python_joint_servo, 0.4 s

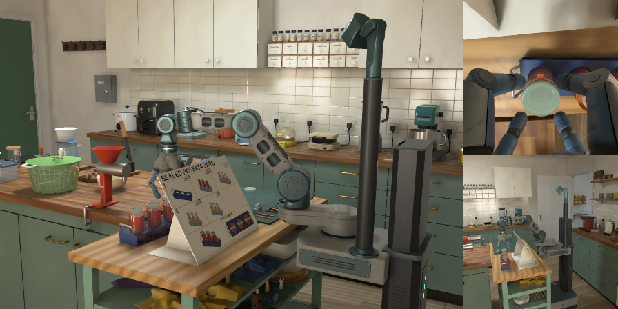R joints -18 0 32 67 0 81 -23, 655 190 131, 0 0 -100, 76 66 0, 65, tips 0 -42 157, 42 0 157, 0 42 158, -42 0 158. Torso joints 579. Base. Camera -393 1576 578, 49 -86 -17, -87 -49 1
arm.servo_j([-0.306, -0.006, 0.563, 1.167, 0.007, 1.412, -0.409])
arm.gripper.move(0.065)
arm.move_thumb(0.000, -0.042, 0.157)
arm.move_index(0.042, 0.000, 0.157)
arm.move_middle(0.000, 0.042, 0.158)
arm.move_ring(-0.042, 0.000, 0.158)
torso.move(0.579)
base.move(0.000, 0.000, 0.000)

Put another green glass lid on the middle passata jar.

arm.servo_j([-0.304, -0.010, 0.545, 1.101, 0.019, 1.495, -0.419])
arm.gripper.move(0.066)
arm.move_index(0.043, 0.000, 0.157)
arm.move_middle(0.000, 0.043, 0.158)
arm.move_ring(-0.043, 0.000, 0.158)
